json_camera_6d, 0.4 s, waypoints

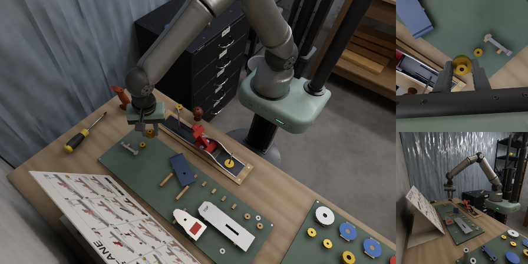R -158 0 857, -3 58 82, -100 5 -8, 29. Base. Camera 1639, 3 -57 -82
{"arm": {"position": [-0.158, 0.000, 0.857], "rotation": [0.089, 0.815, -0.572, -0.996, 0.054, -0.077], "gripper": 0.029}, "base": [0.000, 0.000, 0.000]}

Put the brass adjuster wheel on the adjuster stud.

{"arm": {"position": [-0.093, -0.069, 0.855], "rotation": [0.584, 0.675, -0.451, -0.811, 0.467, -0.352], "gripper": 0.027}, "base": [0.000, 0.000, 0.000]}
